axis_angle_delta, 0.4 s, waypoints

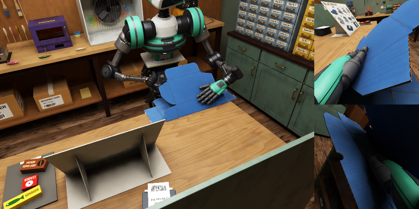R 386 -57 762, 18 19 -97, 66 70 26, 30, tips 55 104 74, 27 143 97, 4 154 101, -18 144 98, -40 125 83. L 432 116 823, -40 -39 -83, -48 86 -17, 31, tips 60 -102 74, 27 -143 98, 5 -153 102, -18 -145 97, -40 -121 87. Base. Camera 1434 -472 1584, -78 22 -58, 31 95 -6

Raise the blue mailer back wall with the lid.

right position: -0.4 -0.4 -1.6; rotation: -0.63 0.77 0.06 5.1; gripper: 1.5; index: 0.1 -0.5 0.6; middle: 0.0 -1.8 1.7; ring: 0.2 -0.6 0.7; little: 0.0 0.0 0.0
left position: 0.0 0.1 -0.6; rotation: 0.30 -0.74 -0.60 2.2; gripper: 3.0; thumb: -0.3 -0.1 0.1; index: 0.0 -0.1 -0.2; middle: 0.0 0.0 0.0; ring: 0.0 0.1 0.1; little: 0.0 -0.3 -0.4
base: 0.0 0.0 0.0
